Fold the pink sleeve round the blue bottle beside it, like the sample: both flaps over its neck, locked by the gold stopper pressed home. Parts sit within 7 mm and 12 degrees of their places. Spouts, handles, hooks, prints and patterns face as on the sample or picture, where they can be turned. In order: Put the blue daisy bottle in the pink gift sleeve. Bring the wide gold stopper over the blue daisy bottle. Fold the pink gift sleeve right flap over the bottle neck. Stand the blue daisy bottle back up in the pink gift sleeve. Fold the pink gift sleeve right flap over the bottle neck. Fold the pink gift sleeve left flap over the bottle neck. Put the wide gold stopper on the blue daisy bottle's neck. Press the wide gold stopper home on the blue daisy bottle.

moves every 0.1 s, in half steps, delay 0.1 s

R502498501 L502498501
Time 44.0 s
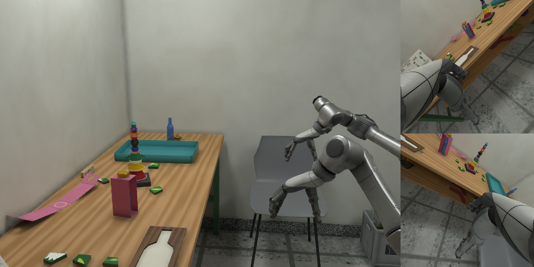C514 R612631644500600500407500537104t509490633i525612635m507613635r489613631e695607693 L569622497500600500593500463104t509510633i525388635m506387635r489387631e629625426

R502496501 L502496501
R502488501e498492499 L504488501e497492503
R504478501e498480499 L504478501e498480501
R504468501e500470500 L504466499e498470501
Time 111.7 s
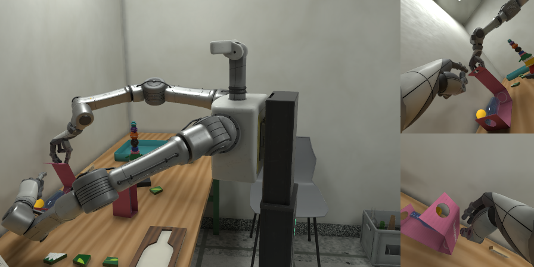C514 R352628639499600500402499521022t515531633i527570636m506568635r490544571e452558676 L350640580487550586510587451000t527415602i531381631m505456570r489460564e429601495

R523474567m501500500
R520468555t500501500i499500500
R516466540
R512472524
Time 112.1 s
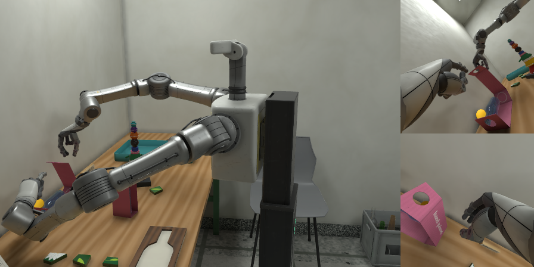C514 R356623652499600500402499520024t515530634i526570636m507570635r489544571e457554688 L350640580487550586510587451000t527415602i531381631m505456570r489460564e429601495

Rt500501500i500499499
hold
hold
hold
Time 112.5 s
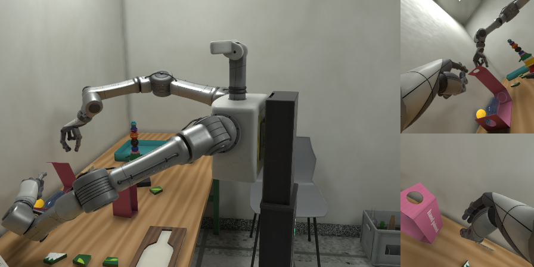C514 R357620655499600500402499520022t515531634i526569635m507570635r489544571e458552691 L350640580487550586510587451000t527415602i531381631m505456570r489460564e429601495

hold
R503498503 L503496503
L503496503
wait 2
Ri500501501
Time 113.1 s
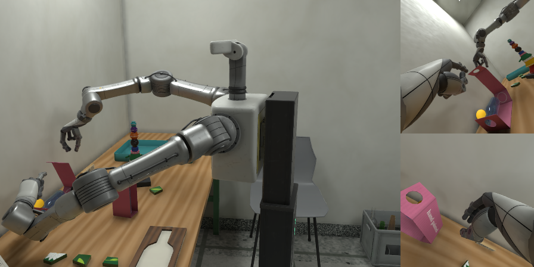C514 R357620656500600500402500520022t515532634i526569635m507570635r489544571e458552691 L350640581487550586510587451000t527415602i531381631m505456570r489460564e429601495

Rt501507500i501513502m500505502r500500502
Rt506531495i503540498m500531505r500499517
Rt511554482i503566483m500566496r496527551
Rt513560470i501562474m498576480r493583550
Rt510543472i500538476m498554476r492604516
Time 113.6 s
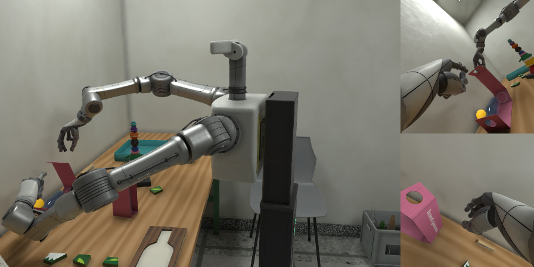C514 R357620656500600500402500520031t521562629i529612633m507606641r489545597e458552691 L350640581487550586510587451000t527415602i531381631m505456570r489460564e429601495

Rt505520483i500518484m498524483r496577484
Rt501503497i500505495m499511490r499530482
Ri500497504m500497503r500509491
Rt499494503i501487512m500446521r501476514
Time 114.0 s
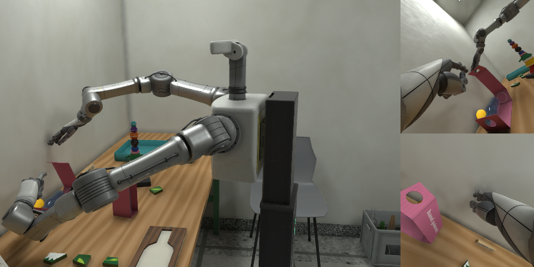C514 R357620655500600500402500520038t530602603i529652607m505660616r481650612e458552691 L350640581487550586510587451000t527415602i531381631m505456570r489460564e429601495

Rt499491500i502475519m501395499r505417513
Rt498487497i503479514m501400452r508393471
Rt498488497i502487508m500445438r506427435
Rt499494498i500490505
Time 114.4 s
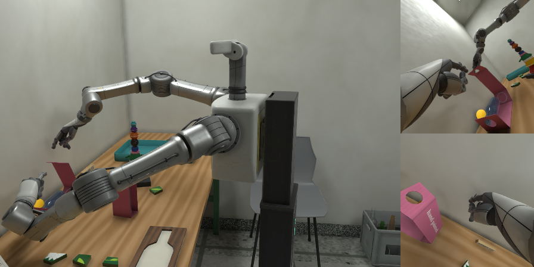C514 R357620656500600500402500520000t528593604i531629626m505555612r487564619e458552691 L350640581487550586510587451000t527415602i531381631m505456570r489460564e429601495

Rt499496501m500499488
Rt500499500m500500496r500500495
R505496497t500499500
R512490479492496500500i500499500m500500497
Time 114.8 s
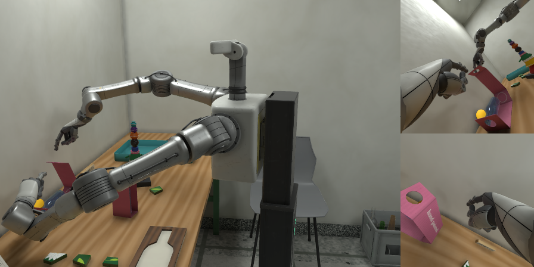C514 R357620656500600500402500520000t527586602i531620631m505543575r489541564e458552691 L350640581487550586510587451000t527415602i531381631m505456570r489460564e429601495

R521482454484494499500t500499500
R530476432475492499500
R533472414473490501500m501500497
R529478404479492500500
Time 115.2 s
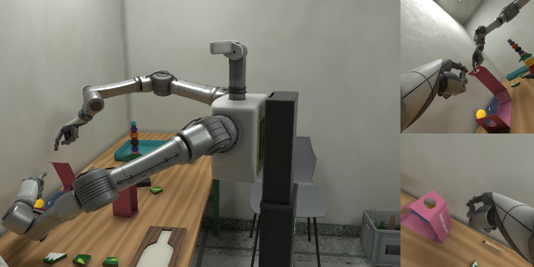C514 R360617646500599490401502517000t527585602i531618631m505543574r489540564e459551693 L350640581487550586510587451000t527415602i531381631m505456570r489460564e429601495

R523488396488496499500
R518496391494498498500m500500497
R517504397
R512526427
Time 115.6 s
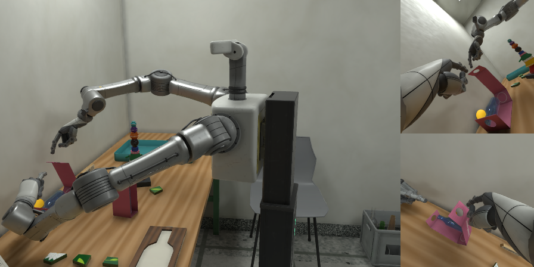C514 R364614623501598479401504512000t527585601i531618631m506543573r489540564e456550686 L350640581487550586510587451000t527415602i531381631m505456570r489460564e429601495

R509546461
R506548487m500500498
R506540502
R506518514m500500498
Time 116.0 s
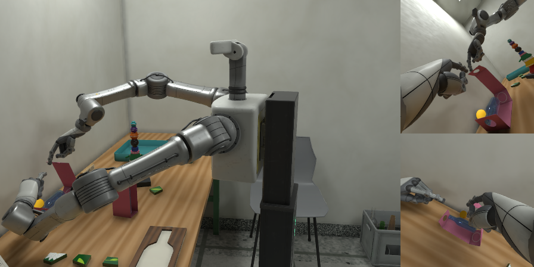C514 R366623612501598479401504512000t527585602i531618631m506544571r489540564e453553679 L350640581487550586510587451000t527415602i531381631m505456570r489460564e429601495

R509494526
R510480538
R512478545500502500500
R514478547502504499500e512484524
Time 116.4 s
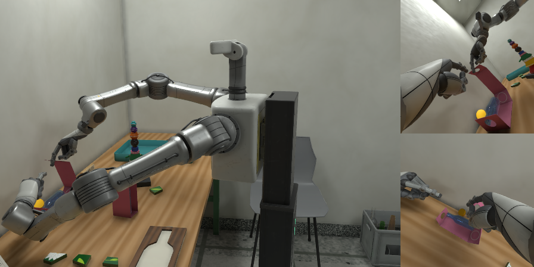C514 R367624617501598479401504512000t527585602i531618631m505544570r489540564e455553683 L350640580487550586510587451000t527415602i531381631m505456570r489460564e429601495

R512478547505508495500
R512478545508512494500
R514480547508514492500
R514482547508516492500
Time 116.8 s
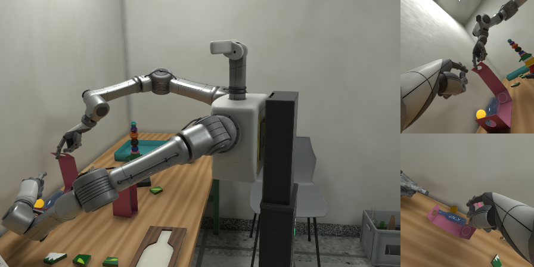C514 R369619627502598482402506518000t527585602i531618631m505544570r489540564e458548688 L350640581487550586510587451000t527415602i531381631m505456570r489460564e429601495

R513486549510516493500
R511492543510514493500
R508494531508512494500
R506496516
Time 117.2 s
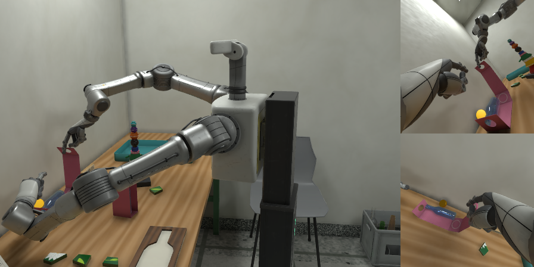C514 R371617637506599489405509530000t527585602i531618631m505544570r489540564e460544689 L350640581487550586510587451000t527415602i531381631m505456570r489460564e429601495

hold
R503498503
hold
hold
Lt498507508i499501501m500502503
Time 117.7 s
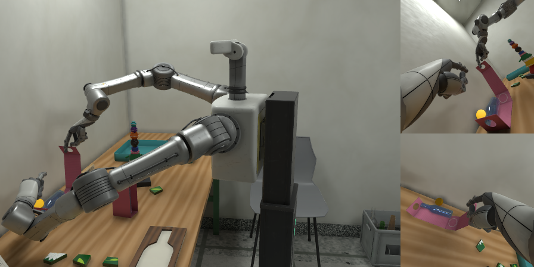C514 R372617639507599490406510533000t527585602i531618631m505544570r489540564e460543689 L350640581487550586510587451000t527415602i531381631m505456570r489460564e429601495

Lt493527524i497503502m500499525r500499501
Lt486567533i495505503m500473555r500499504
Lt485578523i496505503m501438558r500498506
R504498501 Li497504502m501441535r500498506
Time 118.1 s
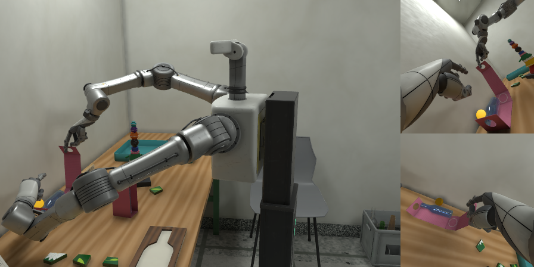C514 R372617639507599490406510533000t527585602i531618631m505544570r489540564e460543689 L350640581487550586510587451030t517460634i527385633m505445616r489459566e429601495

Lt495535496m501463508
Lm501482500r500499502
hold
L503496503498500499500t500499500i500502501m500503500
